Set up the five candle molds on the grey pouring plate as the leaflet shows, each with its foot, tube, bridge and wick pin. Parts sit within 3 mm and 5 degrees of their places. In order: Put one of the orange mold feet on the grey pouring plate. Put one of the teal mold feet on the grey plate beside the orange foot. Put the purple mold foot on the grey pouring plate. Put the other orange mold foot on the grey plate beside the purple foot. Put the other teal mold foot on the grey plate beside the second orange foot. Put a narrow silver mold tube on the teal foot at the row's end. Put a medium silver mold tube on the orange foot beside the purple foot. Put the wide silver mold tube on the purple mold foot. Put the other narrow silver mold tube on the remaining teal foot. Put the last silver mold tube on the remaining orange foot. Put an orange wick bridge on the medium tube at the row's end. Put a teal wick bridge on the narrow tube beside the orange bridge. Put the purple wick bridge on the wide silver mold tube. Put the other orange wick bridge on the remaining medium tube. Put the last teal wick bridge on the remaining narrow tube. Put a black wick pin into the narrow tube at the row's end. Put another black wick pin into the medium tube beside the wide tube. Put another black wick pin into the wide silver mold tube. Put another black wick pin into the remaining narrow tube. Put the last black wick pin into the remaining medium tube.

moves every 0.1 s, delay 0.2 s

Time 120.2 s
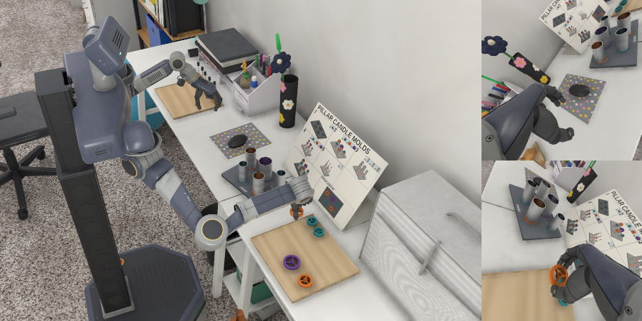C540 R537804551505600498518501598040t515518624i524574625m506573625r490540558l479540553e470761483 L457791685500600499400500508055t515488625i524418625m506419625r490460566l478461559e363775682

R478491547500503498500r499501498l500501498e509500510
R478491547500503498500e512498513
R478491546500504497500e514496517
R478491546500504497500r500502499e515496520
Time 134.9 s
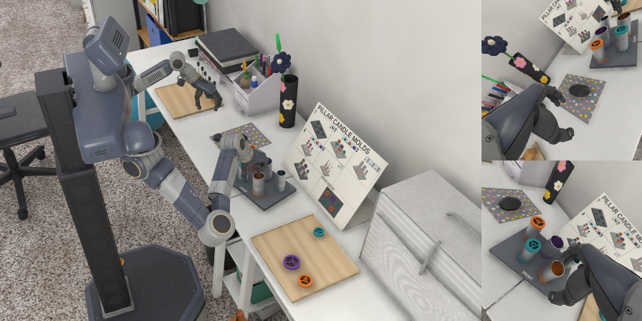C540 R505799582501600501570499572066t515506624i523587625m507587625r490541564l478540557e470769489 L457791685500600499400500508055t515488625i524418625m506419625r490460566l478461559e363775682

R517506452500506501500r500499501e472501473
R518506451500506500500l501500501e472500476
R518506451499507500500e473499479
R517506451499507500500e475498482
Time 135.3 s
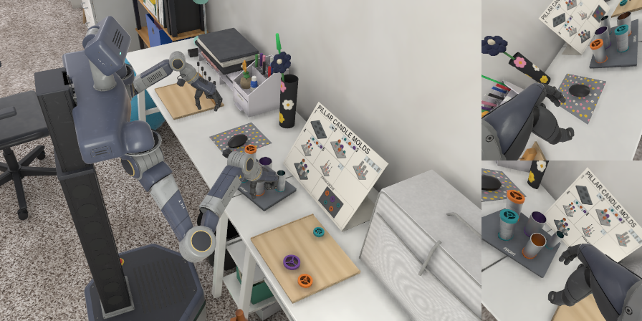C540 R513802561500600501577500564066t515506624i523587625m507587625r490540566l478540559e457770477 L457791685500600499400500508055t515488625i524418625m506419625r490460566l478461559e363775682

R517506452500507500500e477498485
R517505452500506500500e480497487
R518505452500506500500e482497490
R518506452499507500500e485497492
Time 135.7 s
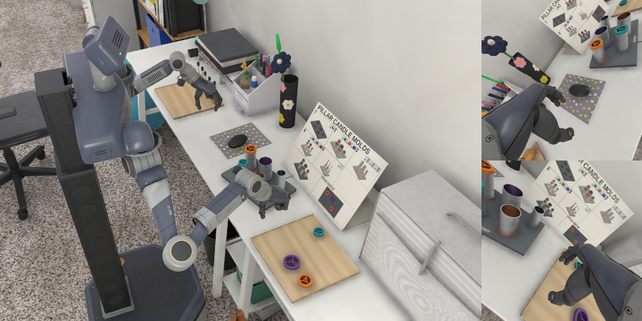C540 R520804542500600500582500557066t515506624i523587625m507587625r490540566l479540559e448769471 L457791685500600499400500508055t515488625i524418625m506419625r490460566l478461559e363775682

R518506452499507500500e488497493
R517506452500506500500e490497494
R516507455500506499500e493498496
R514510461500506499500e495499498
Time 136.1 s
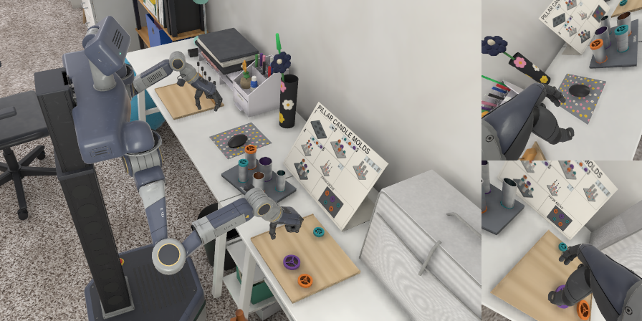C540 R529808518499600500588501547066t515506624i523587625m507587625r490540566l479540559e440768466 L457791685500600499400500508055t515488625i524418625m506419625r490460566l478461559e363775682

R508513475500505500500e497503501
R502514489499504500500e498506503
R500509498
hold
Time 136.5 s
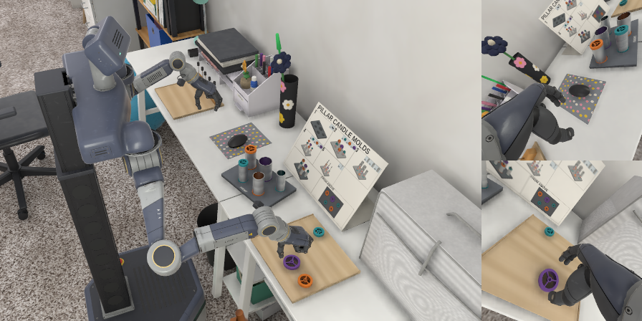C540 R533813506499600500591501541066t515506624i523587625m507587625r490540566l479540559e438769466 L457791685500600499400500508055t515488625i524418625m506419625r490460566l478461559e363775682

hold
hold
hold
R499507500
R499514501501500500500
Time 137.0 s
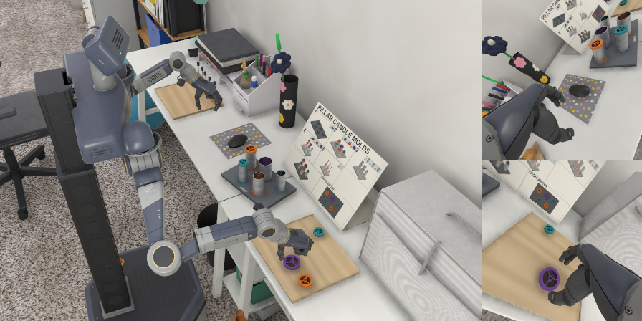C540 R533814506500600499592500540066t515506624i523587625m507587625r490540566l479540559e438769467 L457791685500600499400500508055t515488625i524418625m506419625r490460566l478461559e363775682

R499517501
R499518500
R498516500
R499511500
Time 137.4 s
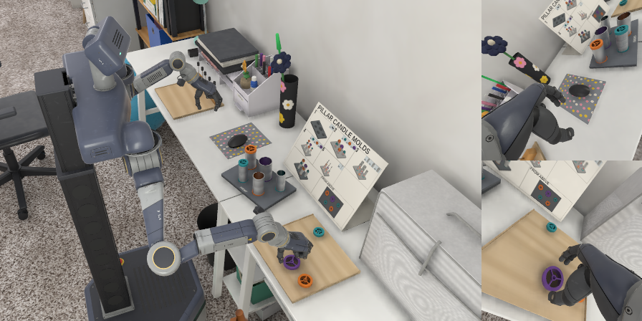C540 R533820506500600500592500540066t515506624i523587625m507587625r490540566l479540559e437773469 L457791685500600499400500508055t515488625i524418625m506419625r490460566l478461559e363775682

R499506500
hold
hold
hold
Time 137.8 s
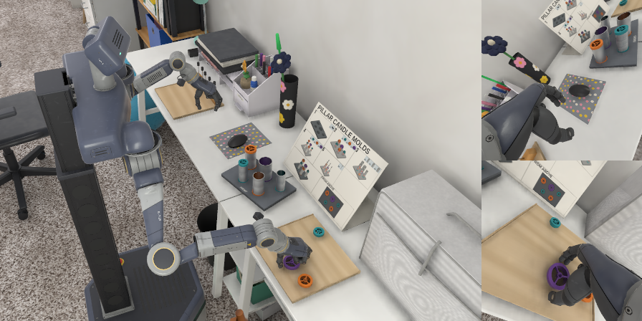C540 R533825507500600500592500540066t515506624i523587625m507587625r490540566l479540559e436774470 L457791685500600499400500508055t515488625i524418625m506419625r490460566l478461559e363775682

R500499499500499500500t500505500i500495500m500495500
hold
R500499499t500505500i500495500m500495500
Rt500504500i500495500m500495500
R499499500500499499500t500504500i500495500m500495500
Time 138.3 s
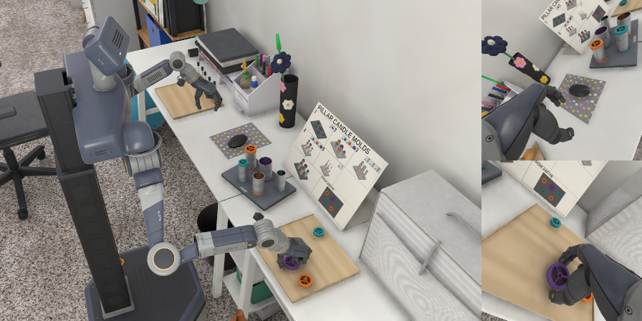C540 R533825506500600500591500541059t515509624i523583625m507584625r490540566l479540559e437774470 L457791685500600499400500508055t515488625i524418625m506419625r490460566l478461559e363775682

Rt500504500i500495500m500495500
R499500500500499500500t500501500i501500500m499500500
Rt500507500i500498500m500498500r500500499l500500499
Rt501514498i499494499m500495498r500500497l500500497
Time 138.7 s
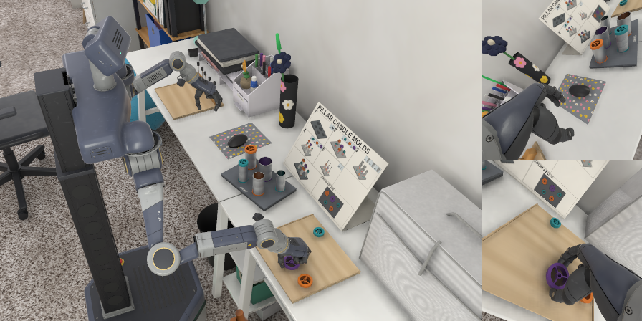C540 R533825506500600500591500542052t515512625i524579626m507579625r490540566l479540559e437774470 L457791685500600499400500508055t515488625i524418625m506419625r490460566l478461559e363775682

R499498499500499500500t501518498i499491499m500492498
R499490500r500500497l501500497e502493495
R498481504500498499500t501518498i499489499m500491499r500500497l501501498
R496479518499497499500l501501498
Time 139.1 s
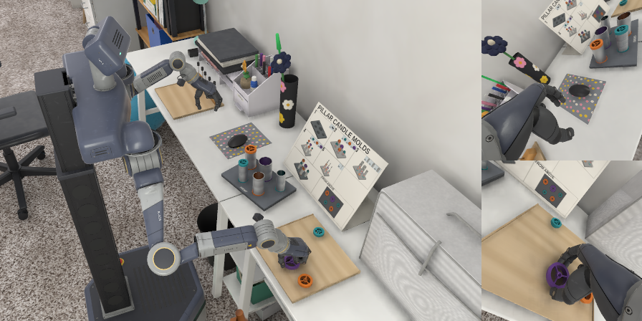C540 R533824506500600500590500543050t515514624i524579625m506578625r490540563l479540557e437773469 L457791685500600499400500508055t515488625i524418625m506419625r490460566l478461559e363775682

R493481533498496499500t501518497m500491498r500500497l500500498
R492484544499495499500
R491486548499495499500r500501497l500500498e517498505
R491486549498494499500e520497506
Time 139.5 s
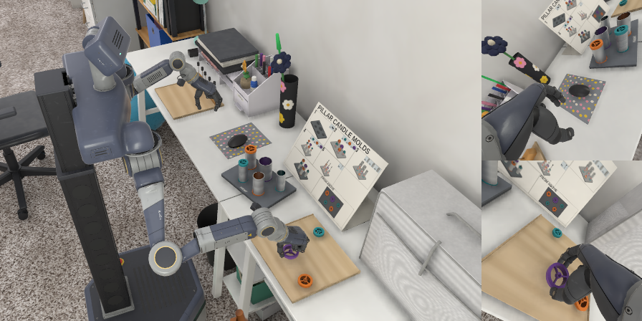C540 R531815516501600498588499548049t515514625i524578626m506578625r490540560l479540554e440771469 L457791685500600499400500508055t515488625i524418625m506419625r490460566l478461559e363775682

R491486549498494499500e523498509
R491487549499495498500r499501499l500501499e525499512
R491487549499495498500e527498514
R490487549499494499500
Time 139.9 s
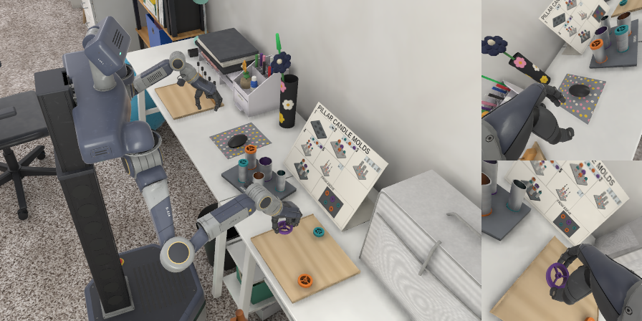C540 R528810535503600496584500554049t515514624i524578626m506578625r490541558l479540553e447770471 L457791685500600499400500508055t515488625i524418625m506419625r490460566l478461559e363775682

R491486548499494499500t502518497r500501499l500501499
R491486548499495498500
R491487548498495498500e533492527
R491487549498495499500e534489530
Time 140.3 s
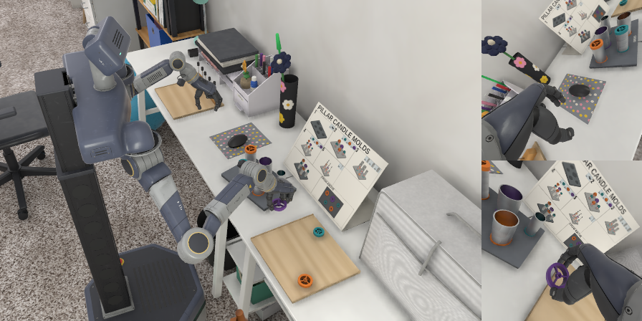C540 R524804560506600494579499562049t515514624i524578626m506577625r490542556l478542551e463769482 L457791685500600499400500508055t515488625i524418625m506419625r490460566l478461559e363775682

R491486548499495499500e532489533
R491487548499495498500e529490535
R491486548499494498500e527488538
R491486548499494499500e524487541
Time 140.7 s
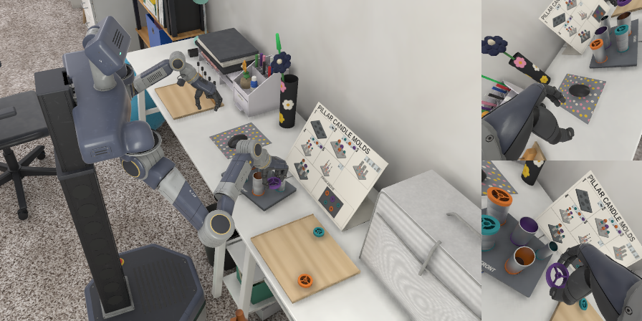C540 R521798582508599492574499568049t515513624i524578626m506577625r490542556l478542551e478764496 L457791685500600499400500508055t515488625i524418625m506419625r490460566l478461559e363775682

R491487547499495499500e520487542
R491490545499495498500e516488541
R492494540499495498500e511490537
R494503525499496499500
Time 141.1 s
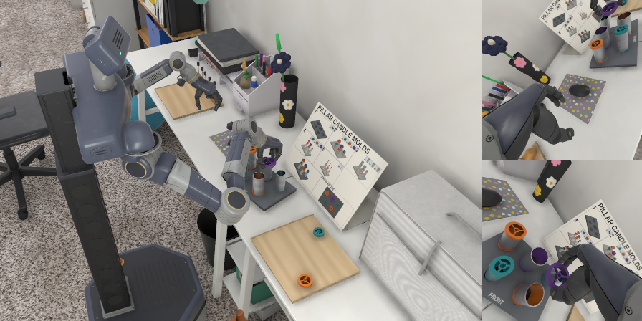C540 R517793603511599491568500574049t515513624i524578626m506577625r490542556l478542551e487758514 L457791685500600499400500508055t515488625i524418625m506419625r490460566l478461559e363775682

R497510510500497499500
R499508502
hold
hold
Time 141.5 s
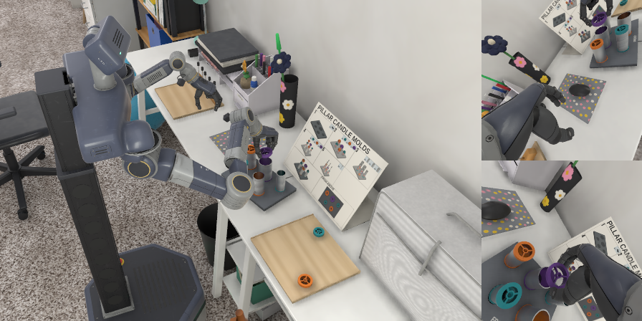C540 R515794613513599490564500577049t515513624i524578626m506577625r490542556l478542551e488758520 L457791685500600499400500508055t515488625i524418625m506419625r490460566l478461559e363775682

R499500499500500500500
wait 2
R500499498
hold
R499499498
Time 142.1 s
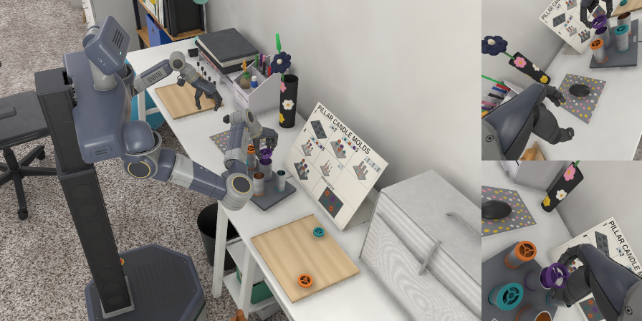C540 R515795613513599490563500577049t515513624i524578626m506577625r490542556l478542551e488758520 L457791685500600499400500508055t515488625i524418625m506419625r490460566l478461559e363775682

hold
hold
hold
R501508499
R502516500499500500500
